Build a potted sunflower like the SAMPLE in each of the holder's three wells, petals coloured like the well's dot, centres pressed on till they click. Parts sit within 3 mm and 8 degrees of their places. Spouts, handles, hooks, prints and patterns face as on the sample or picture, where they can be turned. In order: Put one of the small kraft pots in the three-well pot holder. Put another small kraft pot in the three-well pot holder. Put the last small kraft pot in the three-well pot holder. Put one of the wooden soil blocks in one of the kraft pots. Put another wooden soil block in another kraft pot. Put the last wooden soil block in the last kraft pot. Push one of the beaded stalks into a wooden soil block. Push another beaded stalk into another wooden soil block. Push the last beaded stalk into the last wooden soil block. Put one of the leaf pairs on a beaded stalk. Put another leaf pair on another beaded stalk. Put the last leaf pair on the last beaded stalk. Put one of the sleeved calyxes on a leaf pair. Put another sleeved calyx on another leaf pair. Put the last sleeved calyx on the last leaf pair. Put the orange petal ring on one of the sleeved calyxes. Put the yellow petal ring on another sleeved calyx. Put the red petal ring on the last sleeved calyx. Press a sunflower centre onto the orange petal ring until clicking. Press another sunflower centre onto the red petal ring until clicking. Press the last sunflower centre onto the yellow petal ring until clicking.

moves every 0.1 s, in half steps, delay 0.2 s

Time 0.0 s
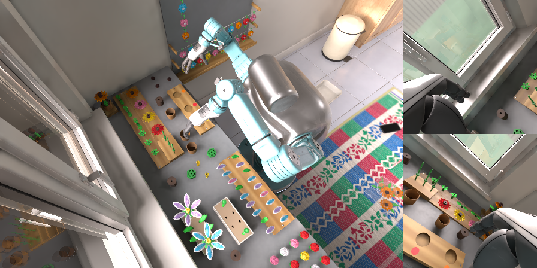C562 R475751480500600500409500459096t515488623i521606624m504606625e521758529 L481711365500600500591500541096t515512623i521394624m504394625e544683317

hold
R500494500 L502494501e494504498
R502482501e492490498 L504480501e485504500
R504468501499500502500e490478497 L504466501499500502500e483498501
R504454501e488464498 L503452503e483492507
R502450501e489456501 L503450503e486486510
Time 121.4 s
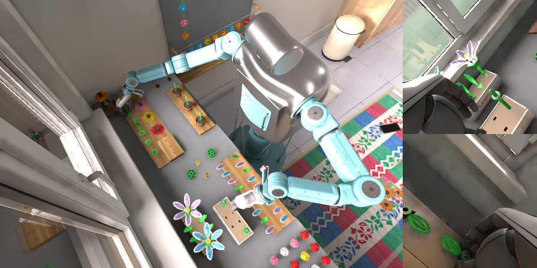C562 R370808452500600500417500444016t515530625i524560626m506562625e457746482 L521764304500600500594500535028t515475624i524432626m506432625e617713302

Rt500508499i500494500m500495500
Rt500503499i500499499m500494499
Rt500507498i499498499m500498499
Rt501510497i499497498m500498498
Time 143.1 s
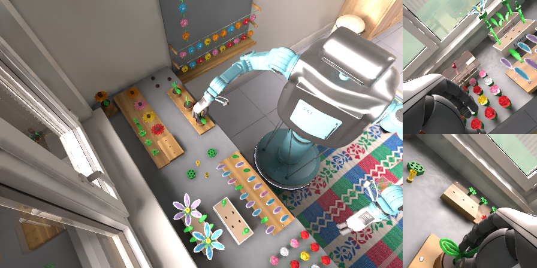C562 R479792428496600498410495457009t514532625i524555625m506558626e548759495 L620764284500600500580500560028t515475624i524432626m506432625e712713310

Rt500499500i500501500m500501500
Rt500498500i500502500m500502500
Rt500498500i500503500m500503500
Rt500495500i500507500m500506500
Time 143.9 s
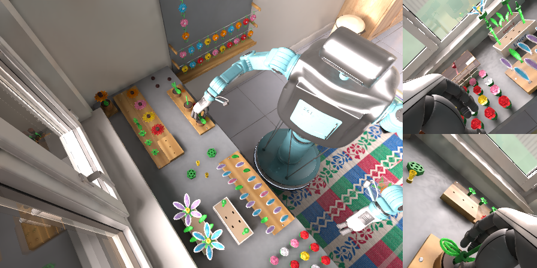C562 R479792428496600498410495457034t515521625i524570626m506571626e548759495 L620764284500600500580500560028t515475624i524432626m506432625e712713310

hold
hold
hold
R500502500
R499508502501500496500
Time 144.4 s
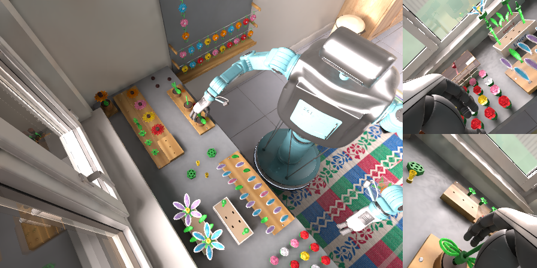C562 R479792428496600498410495457052t515514624i524580626m506580626e548759495 L620764284500600500580500560028t515475624i524432626m506432625e712713310

R497514503504500493500
R496518502504500493500
R500520500
R502520501
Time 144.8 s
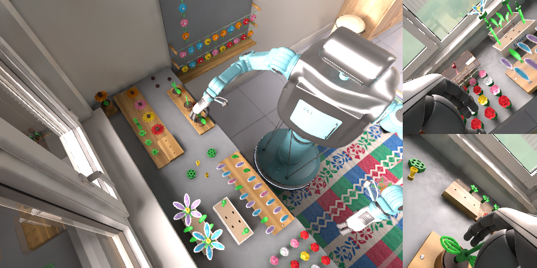C562 R478795428500600500410500457052t515514624i524580626m506580626e546759495 L620764284500600500580500560028t515475624i524432626m506432625e712713310

R502516501
R500510500
hold
hold
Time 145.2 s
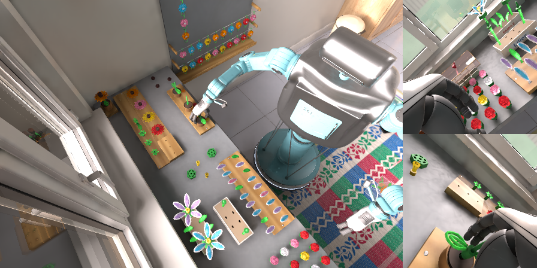C562 R479798428500600500410500457052t515514624i524580626m506580626e547760494 L620764284500600500580500560028t515475624i524432626m506432625e712713310

hold
Rt500506501i500494500m500493500
Rt500511501i500489500m500489500
Rt500503500i500498500m500498499
Rt500501500i500501500m500499499
Rt500500499m500500499
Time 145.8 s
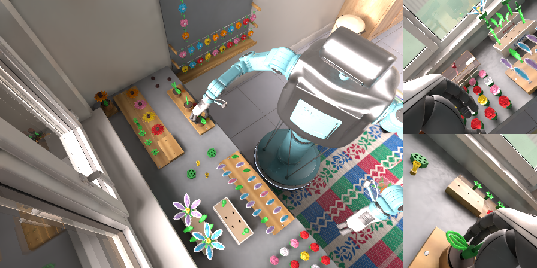C562 R478798428500600500410500457039t515520625i524573626m507575626e547760494 L620764284500600500580500560028t515475624i524432626m506432625e712713310

Rt500504499i499497499m500496499
hold
hold
Rt501503500i500498500
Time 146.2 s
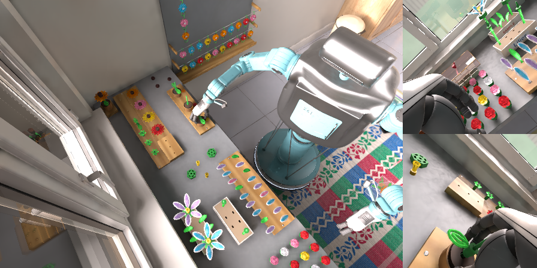C562 R479798428500600500410500457039t515521624i524574625m507575625e547760494 L620764284500600500580500560028t515475624i524432626m506432625e712713310

R499500502
R497500500
R497500500m500497500
R497500500
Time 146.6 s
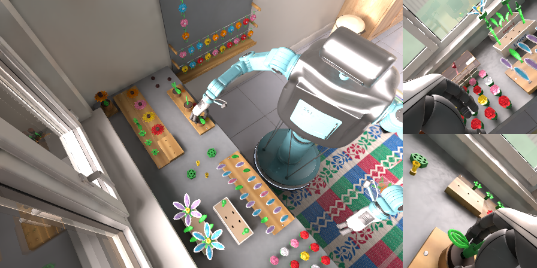C562 R478798429500600500410500457038t515521624i524574625m507575625e547759494 L620764284500600500580500560028t515475624i524432626m506432625e712713310

R497500500
R497500500
hold
hold
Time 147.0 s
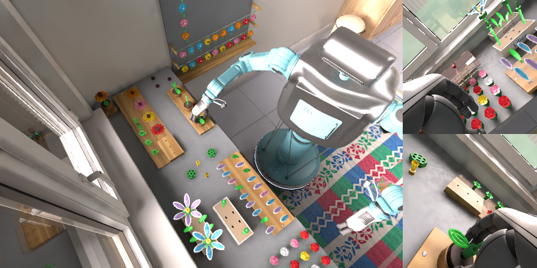C562 R478798429500600500410500457037t515521624i524573625m507573625e547759494 L620764284500600500580500560028t515475624i524432626m506432625e712713310

Rt500501500i500499500
Rt499500500i499500500m500501500
R500500500t500499500i500501500
Rt500498500i500502500m500502500
Rt500497500i500503500m500503500
Rt500497500i500503500m500504500
Rt500495500i500505500m500506500
Rm500504500
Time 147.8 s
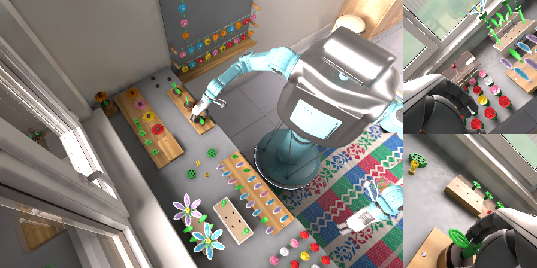C562 R478798429500600500410500457042t515518624i523576625m507576625e547759494 L620764284500600500580500560028t515475624i524432626m506432625e712713310

hold
Rt500505500i500497500m500496500
Rt500506500i500491500m500491500
R500502500t500506500i500493500m500495500
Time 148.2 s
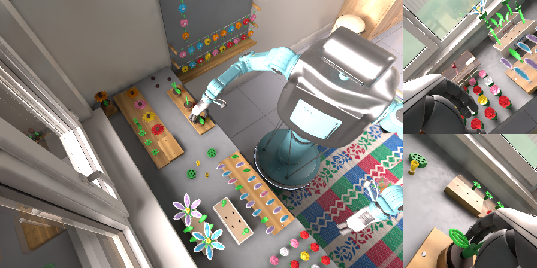C562 R478798429500600500410500457050t515514624i523580625m507580625e547759494 L620764284500600500580500560028t515475624i524432626m506432625e712713310

Rt500505500i500495500m500495500
R500502500500498500500t501500500i501500500m500499500
R502500501500492500500t501501500i500499500m500498500
R502500501500486500500
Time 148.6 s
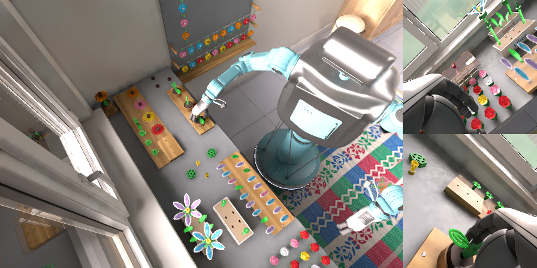C562 R478798429500600500410500457038t515520625i524573626m507573626e547759494 L620764284500600500580500560028t515475624i524432626m506432625e712713310

R502500501500484500500t500503499i500497499
R502500501500484500500m500498499
R502500501500490500500i500498500
hold
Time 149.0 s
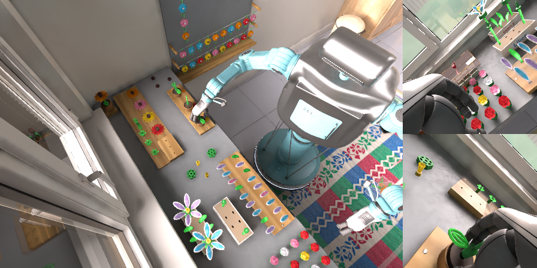C562 R478798429500600500414500448036t515520624i524572625m507572626e546757496 L620764284500600500580500560028t515475624i524432626m506432625e712713310

hold
R500502500
hold
R500502500500498500500
R498502499500496500500
